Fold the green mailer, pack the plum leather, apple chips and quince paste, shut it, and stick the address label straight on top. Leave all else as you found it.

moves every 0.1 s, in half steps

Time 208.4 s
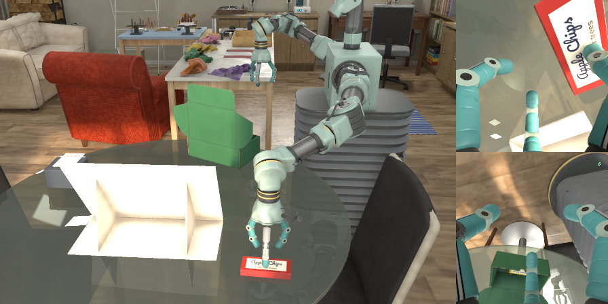C524 R535636748500600500568500427089t500448647i545526647m455526647e571580807 L523685497499600495487495401077t500574644i530482647m473485647e581608537

Li496502500m505503500
Li496503500m505503500
Li496503500m505503500
Li496502500m505503500
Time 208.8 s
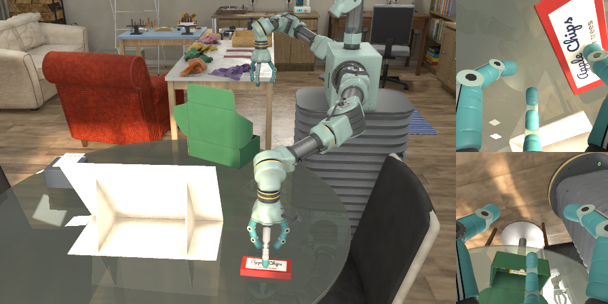C524 R535636748500600500568500427089t500448647i545526647m455526647e571580807 L523685497499600495487495401069t500574644i526485647m479488647e581608537

Li496502500m505503500
Li496502500m505503500
Li496502500m505503500
Li496502500m505503500
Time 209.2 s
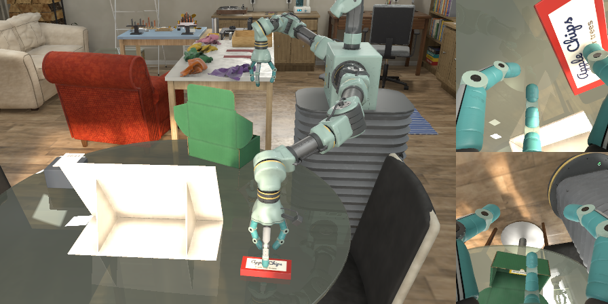C524 R535636748500600500568500427089t500448647i545526647m455526647e571580807 L523685497499600495487495401062t500574644i521488647m484491647e581608537

Li496502500m505503500
Li496503500m505503500
Li496503500m505503499
Li496503500m505503499
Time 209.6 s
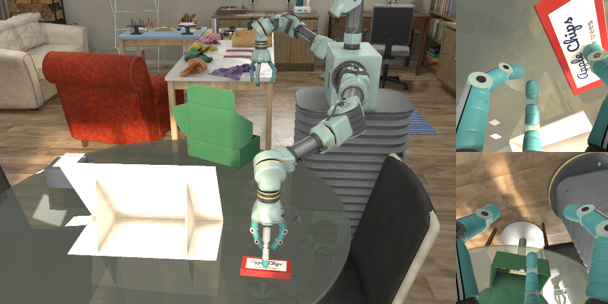C524 R535636748500600500568500427089t500448647i545526647m455526647e571580807 L523685497499600495487495401054t500574644i517490647m490494647e581608537

Li496502500m505503500
Li496502500m504502500
Li495502500m504502500
Li495502500
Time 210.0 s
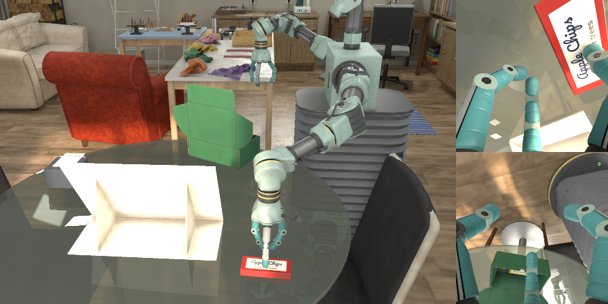C524 R535636748500600500568500427089t500448647i545526647m455526647e571580807 L523685497499600495487495401048t500574644i513492647m494497647e581608537

Li495503500
Li495503500
Li495503500m501501500
Li495503499
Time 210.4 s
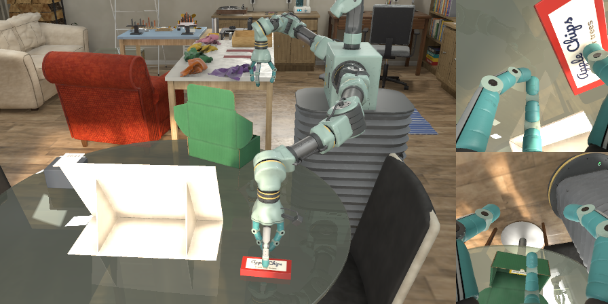C524 R535636748500600500568500427089t500448647i545526647m455526647e571580807 L523685497499600495487495401044t500574644i508495648m495498647e581608537

Lt500484502i497502498m503501498
Lt500480502i493504495m508503495
Lt500476502i489506492m513506492
Lt500475502i487507492m514506492
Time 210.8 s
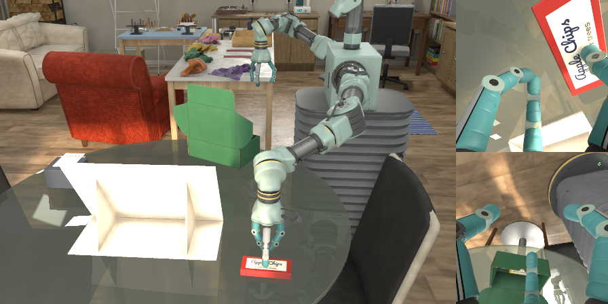C524 R535636747500600500568500427089t500448647i545526647m455526647e571580807 L523685497499600495487495401039t500571644i507498646m496501646e581608537

hold
Lt500477502m512503493
hold
Lm511501494
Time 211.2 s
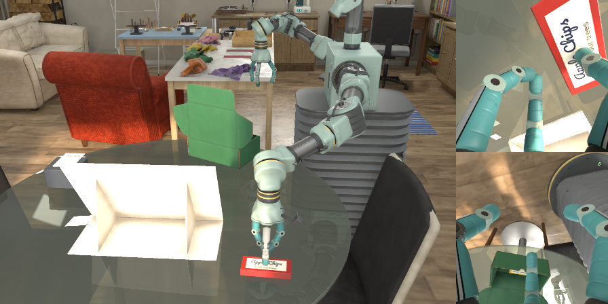C524 R535636748500600500568500427089t500448647i545526647m455526647e571580807 L523684497499600495487494401035t500564645i507501645m497504644e581608537

Lm510501494
Lt500482501i488503493
hold
Li489503493m510501494
Lm509501494
Li490502494
hold
Li491502494m508500495
hold
Li492501495
hold
Lm507500496
Li493501495
hold
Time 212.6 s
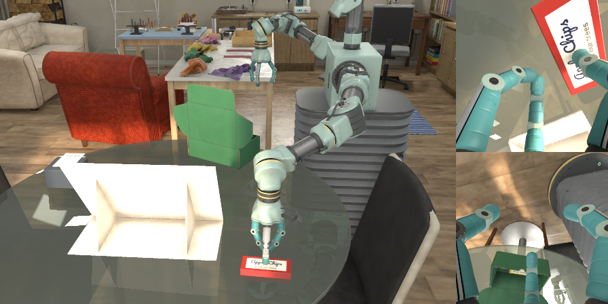C524 R535636748500600500568500427089t500448647i545526647m455526647e571580807 L523684497499600494487494401035t500562645i507501643m496506642e581608537

Li493501496m506500496
Li493501496
hold
Li494501496m505500497
hold
hold
Li495501497
hold
hold
hold
Lm504500498
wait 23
L507506511i497501498m502501498
L508498512t500488502i513492505m486491506
L512496517t500494502i538478508m461476509
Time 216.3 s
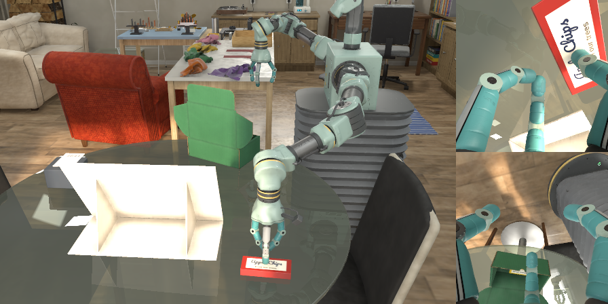C524 R535636747500600500568500427089t500448647i545526647m455526647e571581807 L523684497499600495486495401035t500560645i508500642m494506641e581608537

L515498523t500498501i546472505m452469506
L519502531t500499501i538475500m462473501
L523502535i520485497m478482497
L525502539t500495501i507494498m492491498
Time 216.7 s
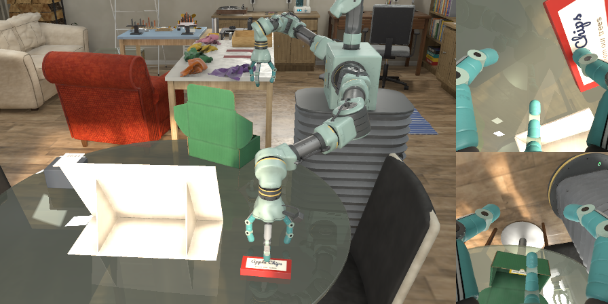C524 R534636747500600500568500427089t500448647i545526647m455526647e572580807 L525683501499600498486498401103t500563646i552472648m449475648e585608536

L527502540t500493501i501498499
L524502540t500492501m500498500
L523502538t500491501i499500500m501499500
L520502532i499500500
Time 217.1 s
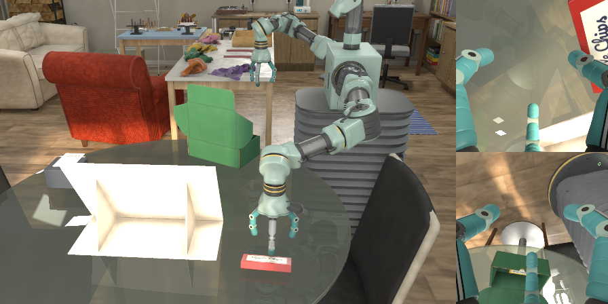C524 R534636747500600500568500427089t500448647i545526647m455526647e572580807 L528684507500600499486499401102t500556647i553471647m447471647e592609534

L517494527t500501500m501500500
L512480517t500503500i499500500m501500500
L505464507i499500500
L499462486m501500500
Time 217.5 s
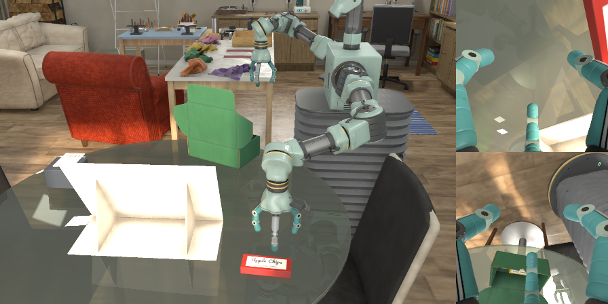C524 R534636747500600500568500427089t500448647i545526647m455526647e572580807 L530683510500600500486500401102t500557647i552470647m448471647e595609534

L494466466i498500500m502500500
L491478451
L490484443
L489486441
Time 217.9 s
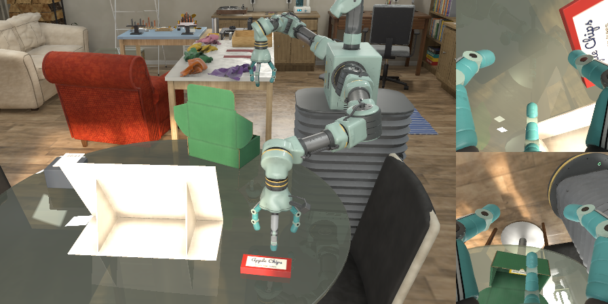C524 R534636747500600500568500427089t500448647i545526647m455526647e572580807 L529678504500600500486500401101t500558647i551470647m449471647e591608534

L489486444
L493488461499502502500
hold
hold
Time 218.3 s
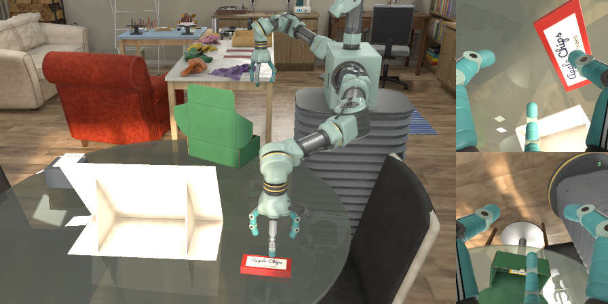C524 R534636747500600500568500427089t500448647i545526647m455526647e572580807 L527677496500600501486501401100t500558647i550470647m450471647e584607536

L502496501
hold
hold
L495500481493500499500
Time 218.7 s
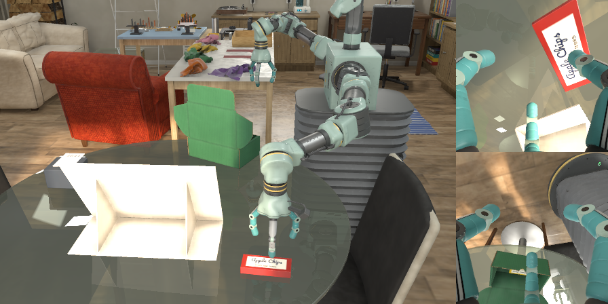C524 R534636747500600500568500427089t500448647i545526647m455526647e572580807 L527677495500600500485500401100t500558647i550470647m450471647e584607536

L492504460486502501500
L489510447483502502500
L491518451485504503500
L494526469490502502500
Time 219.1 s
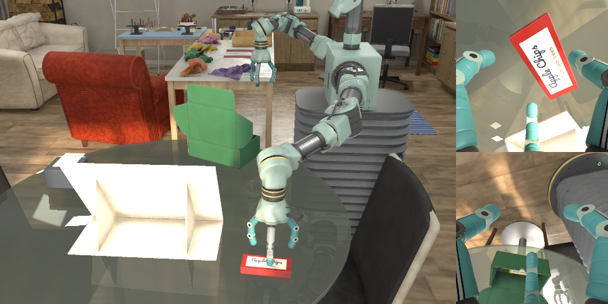C524 R534636747500600500568500427089t500448647i545526647m455526647e572580807 L525679487499600492484492402100t500558647i550470647m450471647e579608538

L499534486
L503534497
L503532503500500500500
L502520510506500499500
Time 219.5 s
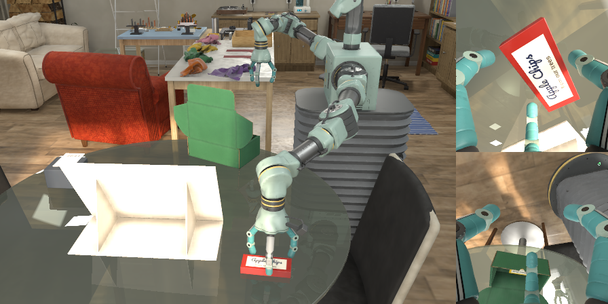C524 R534636747500600500568500427089t500448647i545526647m455526647e572580807 L525685486499600491484491402100t500558647i550470647m450471647e576610539

L504510517508500499500
L506502528511500499500e497496500
L507500532511500499500e504492498
L507498532510500498500
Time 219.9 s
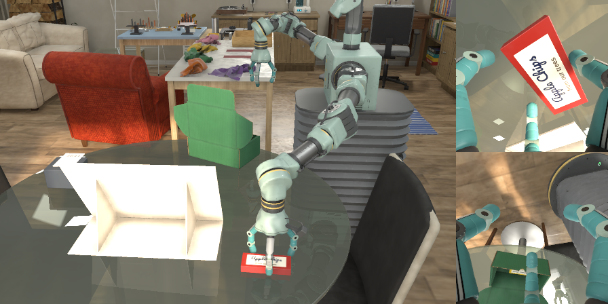C524 R534636747500600500568500427089t500448647i545526647m455526647e572581807 L525687489499600496484496401100t500558647i550470647m450471647e575610539

L508498528508500499500
hold
L504498511503500500500
hold
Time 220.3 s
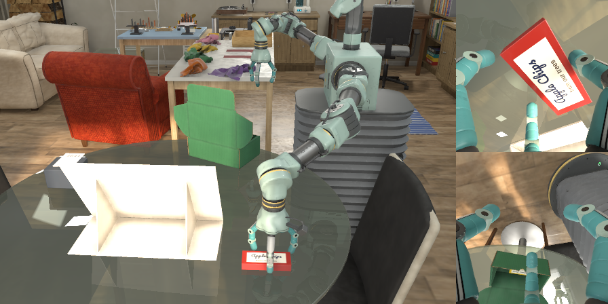C524 R534636747500600500568500427089t500448647i545526647m455526647e572581807 L526687492500600500484500401100t500558647i550470647m450471647e577609538

L502496504t500497500i497502500m503502500
Lt500496500i496503500m504502500
Lm504502500
Lt500497500i496503500m504502500
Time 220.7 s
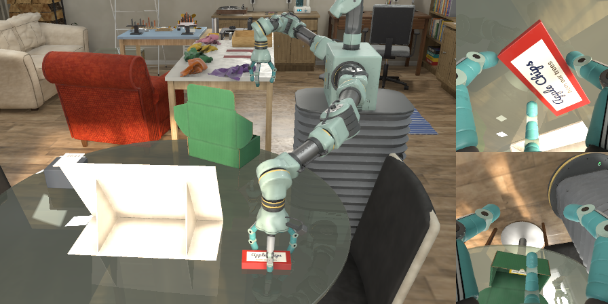C524 R534636747500600500568500427089t500448647i545526647m455526647e572581807 L526687493500600500484500401093t500555647i547473647m453473647e577609538

Li496502500m504502500
Lt500498500i496502500m504502500
Lt500498500i496502500m504503500
Lt500497500i496503500m504503500
Lt500497500i496503500m504503500
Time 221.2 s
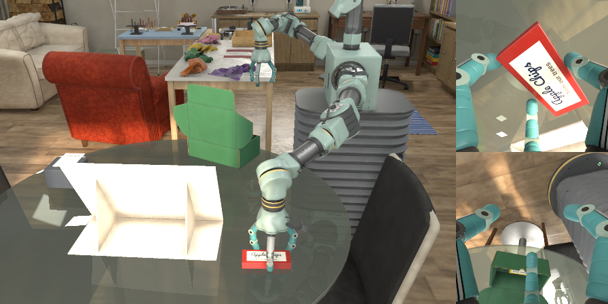C524 R534636747500600500568500427089t500448647i545526647m455526647e572581807 L526687493500600500484500401084t500552647i542475647m458476647e577609538

Lt500496500i496503500m504502500
Lt500501500i496503500m504502500
Li496503500m505502500
Li496503500m505503500
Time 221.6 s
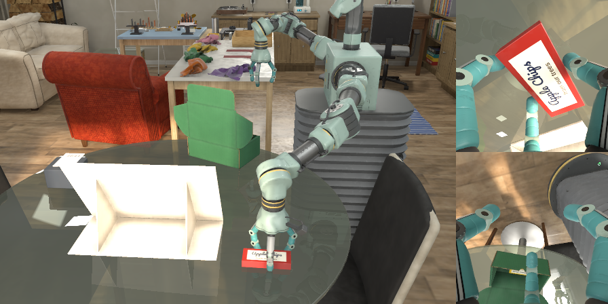C524 R534636747500600500568500427089t500448647i545526647m455526647e572581807 L526687493500600500484500401077t500552647i538478647m462478647e577609538

Li495503500m505503500
Li495502500m505503500
Li495502500m505503500
Li495503500m505503500
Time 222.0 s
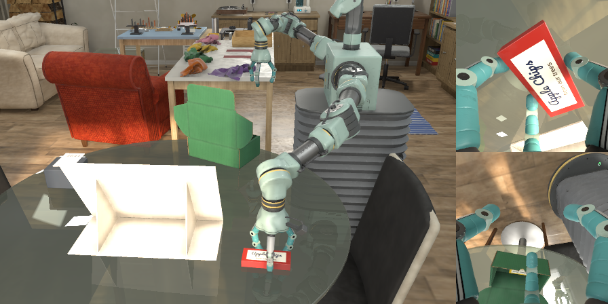C524 R534636747500600500568500427089t500448647i545526647m455526647e572581807 L526687493500600500484500401069t500552647i533480647m468481647e577609538

Li495503500m505503500
Li495503500m505503500
Li495503500m501501500
Lt500500499i495503500
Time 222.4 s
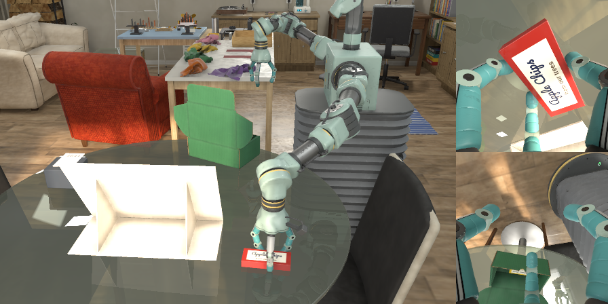C524 R534636747500600500568500427089t500448647i545526647m455526647e572581807 L526687493500600500484500401063t500553647i528483647m472484647e577609538

Li495504500
Li495504500
Li494504499
Li494504499
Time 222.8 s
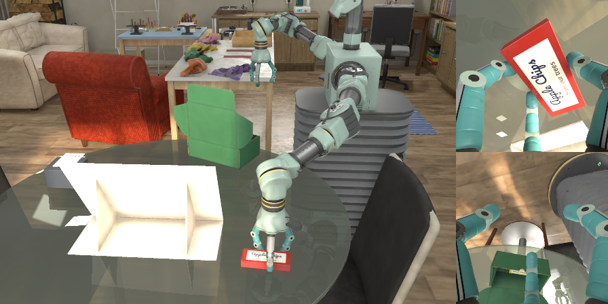C524 R534636747500600500568500427089t500448647i545526647m455526647e572581807 L526687493500600500484500401061t500555646i524485648m472484647e577609538

Li494504499
Li494505499
hold
Li494505499
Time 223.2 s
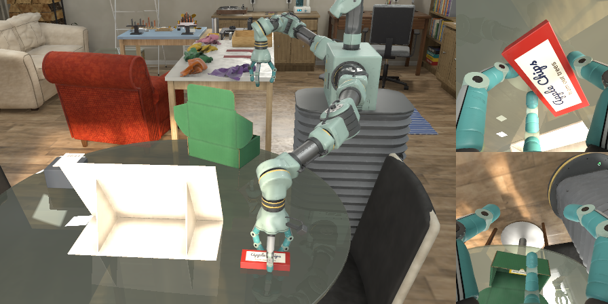C524 R534636747500600500568500427089t500448647i545526647m455526647e572581807 L526687493500600500484500401059t500556646i520486648m472484647e577609538

Li494505499
Li494506499
Li494506499
Li494507499
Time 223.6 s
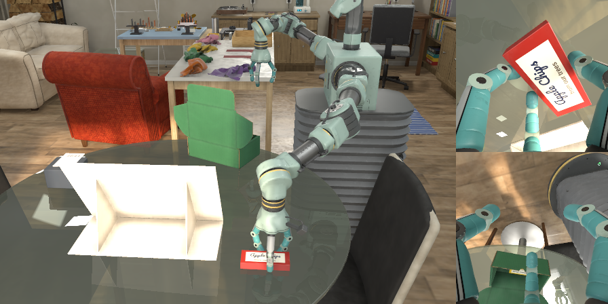C524 R534636747500600500568500427089t500448647i545526647m455526647e572581807 L526687493500600500484500401058t500557646i517487648m472484647e577609538

Lt500497501i493507499
Li493507498
Lt500497501i492508498
Lt500498500i492508498
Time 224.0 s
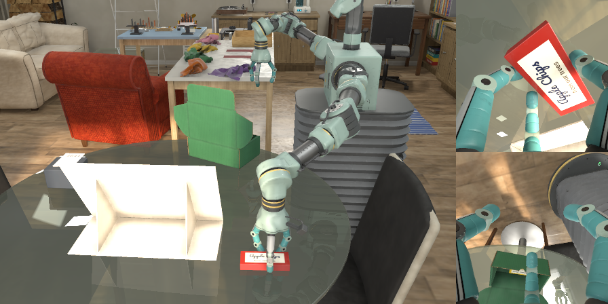C524 R534636747500600500568500427089t500448647i545526647m455526647e572581807 L526687493500600500484500401057t500558647i514488649m472484647e577609538

hold
Li492508498
Li492508497
Lt500493500i494508495m505503498
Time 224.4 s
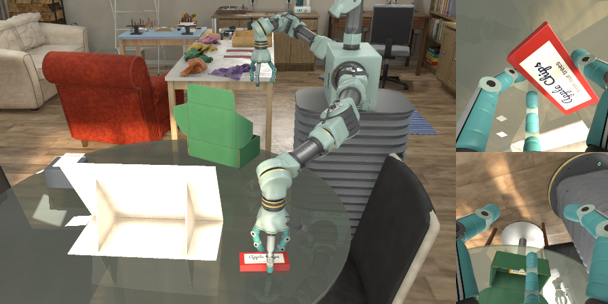C524 R534636747500600500568500427089t500448647i545526647m455526647e572581807 L526687493500600500484500401055t500561646i509490649m472484647e577609538

Lt500488501i490510493m510505497
Lt500484500i487512490m514508495
Lt500484500i488513491
hold
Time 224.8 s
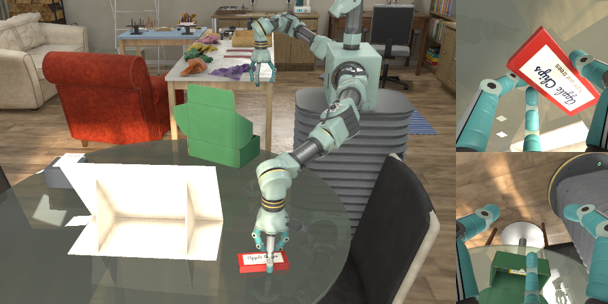C524 R534636747500600500568500427089t500448647i545526647m455526647e572581807 L526687493500600500483500401045t500558646i504489646m482489644e577609538

Lm502501499
hold
hold
L503484505
L505472512
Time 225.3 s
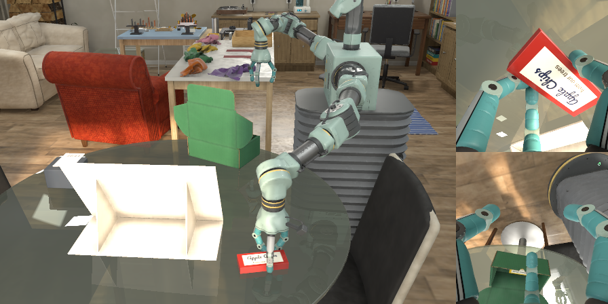C524 R534636747500600500568500427089t500448647i545526647m455526647e572581807 L526687493500600500484500401042t500558646i501489645m485491642e577609538

L510462532
L519462552
L528468573
L534472585
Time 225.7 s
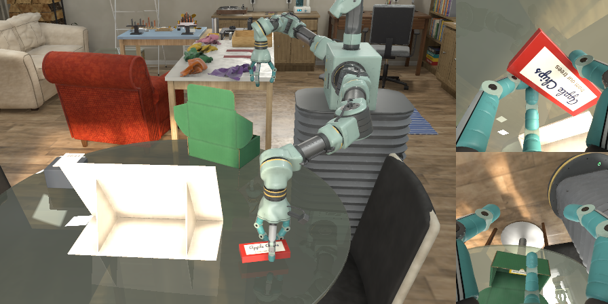C524 R534636747500600500568500427089t500448647i545526647m455526647e572581807 L528682499500600500484500401042t500558646i500489645m485491642e588608535

L534476590
L535478593
L535478593
L534480588
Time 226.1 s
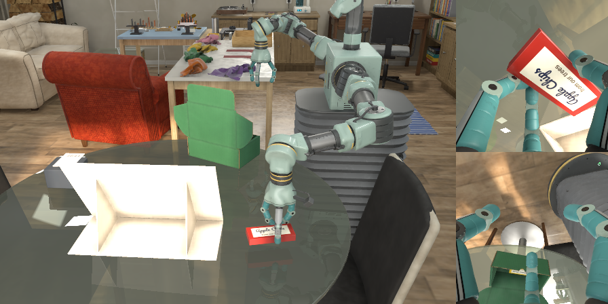C524 R534636747500600500568500427089t500448647i545526647m455526647e572581807 L534678514500600500484499401042t500558646i500489645m485491642e601610533

L526484563
hold
hold
hold
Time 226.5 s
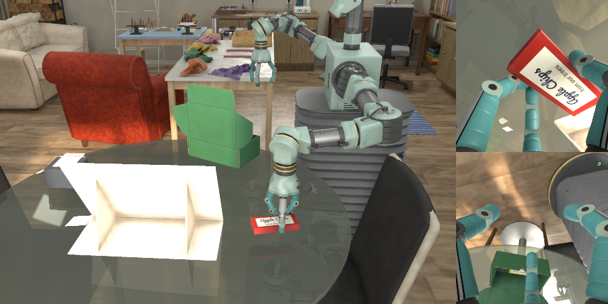C524 R535636747500600500568500427089t500448647i545526647m455526647e572581807 L537677522500600500484500401042t500558646i500489645m485491642e606610533

hold
hold
L506478528500514500500
L508458556500530500500
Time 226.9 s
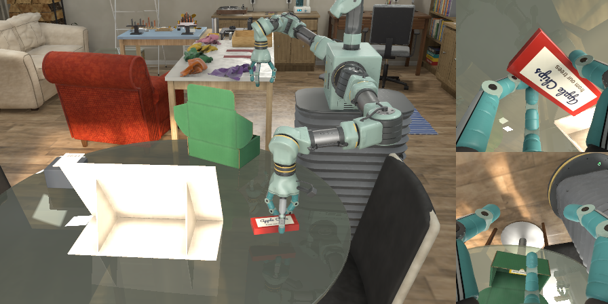C524 R534636747500600500568500427089t500448647i545526647m455526647e572581807 L537676522500600500483500402042t500558646i500489645m485491642e606610533

L510442579500542500500e514508501
L511438584500546500500e508502499
L510438586500548500500e503500500
L511440584500548500500e497496500
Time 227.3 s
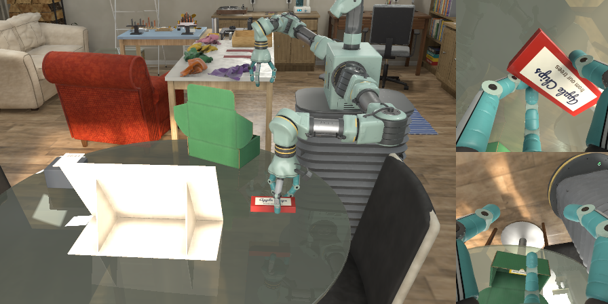C524 R534636747500600500568500427089t500448647i545526647m455526647e572581807 L538667535500600500459500409042t500558646i500489645m485491642e609611533

L511438584500548500500
L511438584502546501500
L510438586500546500500
L511438587501546498500
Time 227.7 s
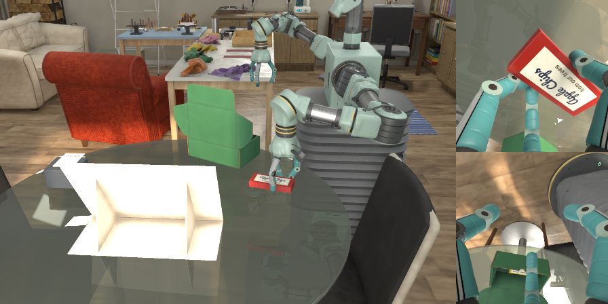C524 R534636747500600500568500427089t500448647i545526647m455526647e571580807 L539658549500600500436500423042t500558646i500489645m485491642e608610533

L511438587501548498500
L511438584501548498500
L511440584500548500500
L511438584500546500500
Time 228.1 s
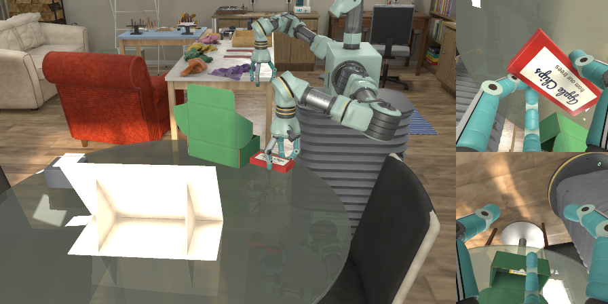C524 R534636747500600500568500427089t500448647i545526647m455526647e571580807 L541648562500600500418500443042t500558646i500489645m485491642e602607533

L512438585500546500500
L511442581500544500500
L509458559500532500500
hold
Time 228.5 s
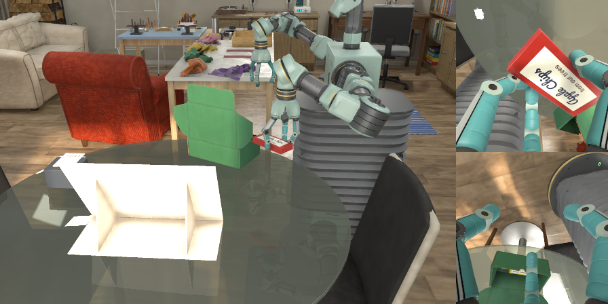C524 R534636747500600500568500427089t500448647i545526647m455526647e571580807 L542639576500600499406500465042t500558646i500489645m485491642e594604534

hold
hold
L503496500
hold
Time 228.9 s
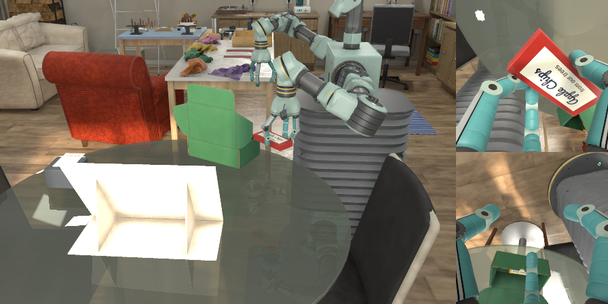C524 R534636747500600500568500427089t500448647i545526647m455526647e572580807 L542638577500600500406500467042t500558646i500489645m485491642e593603534

hold
B500498502
B500493508
B500485518
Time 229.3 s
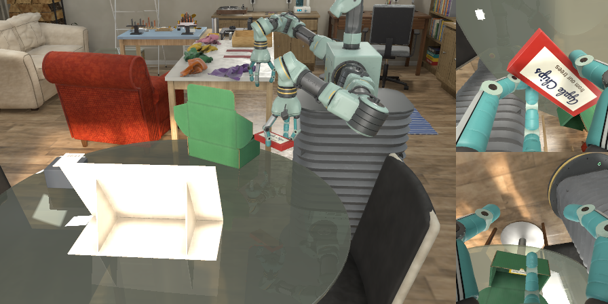C524 R534635747500600500569500427089t500448647i545526647m455526647e571580807 L544639576500600500406500465042t500558646i500489645m485491642e594603535

B501477529
B502469538
B503461547
B503454556
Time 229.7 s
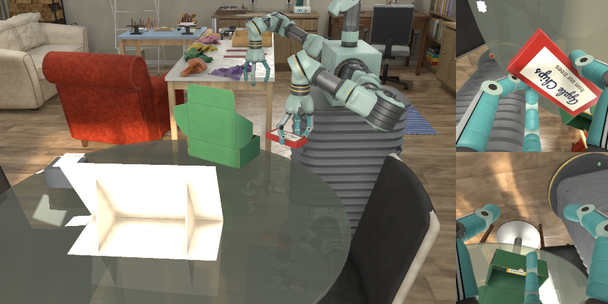C524 R527636750500600500576500435089t500448647i545526647m455526647e559581813 L556638582500600500410500455042t500558646i500489645m485491642e608603544

B504448564
B504443570
B505438576
B506434582
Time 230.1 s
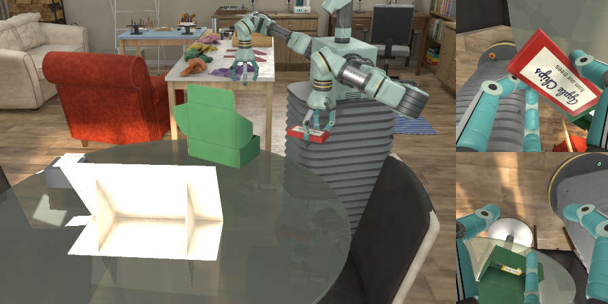C524 R515636753500600500588500452089t500448647i545526647m455526647e535580821 L576638594500600500421500439042t500558646i500489645m485491642e634603566

B507431586
B507429588
B507428589
B507427589
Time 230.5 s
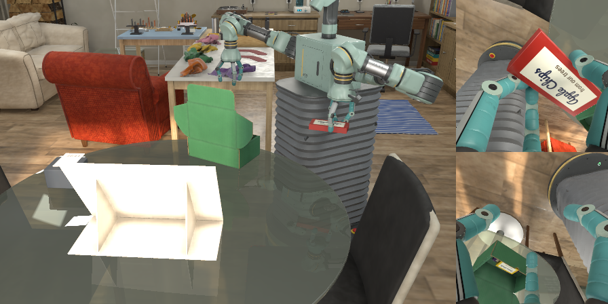C524 R500636753500600500596500471089t500448647i545526647m455526647e502580823 L594638611500600500436500423042t500558646i500489645m485491642e659603600

B507428588
B507430586
B507433583
B506436579
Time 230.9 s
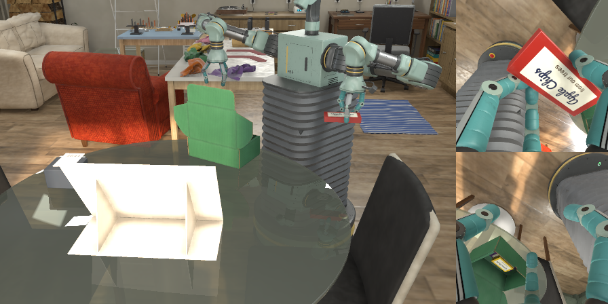C524 R483636749500600500600500498089t500448647i545526647m455526647e470580818 L611638637500600500458500409042t500558646i500489645m485491642e676603639

B505441573
B504446567
B503452559
B503459551
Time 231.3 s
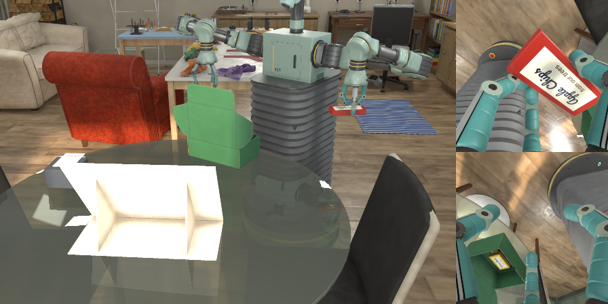C524 R472636744500600500599500516089t500448647i545526647m455526647e446580809 L619638657500600500475500403042t500558646i500489645m485491642e682603672

B502466542
B501473533
B500481523
B501490513
